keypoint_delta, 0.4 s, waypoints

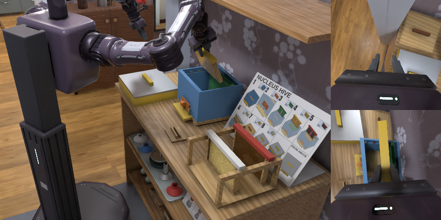R 180 566 1396, 21 82 53, 85 -42 31, 24. L -118 665 1864, 33 92 23, 57 0 -82, 34. Base. Camera 900, 1 53 85, 100 -1 0

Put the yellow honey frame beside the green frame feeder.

R585594542457502486420534473 L500500499500499501500499501 B500500500
